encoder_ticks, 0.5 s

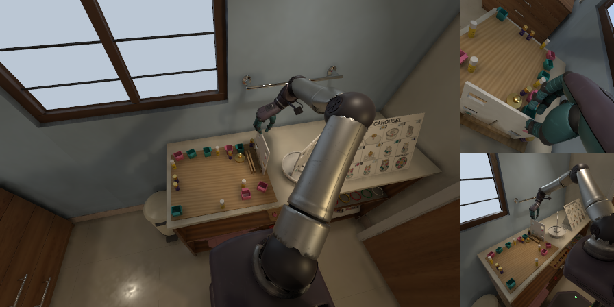R joints 40 59 32 60 8 78 -110, 598 -139 229, -1 0 -100, 3 100 0, 14, tips 15 32 124, 24 62 125, 6 62 126, -10 40 66, -21 39 59. Torso joints 793. Base. Head -11 52. Camera 17 137 852, 60 -12 -79, -20 -98 0
2507,2720,2416,2735,2135,2931,797,14,15,32,124,24,62,125,6,62,126,-10,40,66,-21,39,59,793,0,0,2048,1918,2640

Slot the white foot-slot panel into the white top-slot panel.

2506,2723,2417,2733,2135,2930,791,14,15,32,125,24,61,126,6,62,126,-10,40,66,-21,39,60,793,0,0,2048,1920,2640
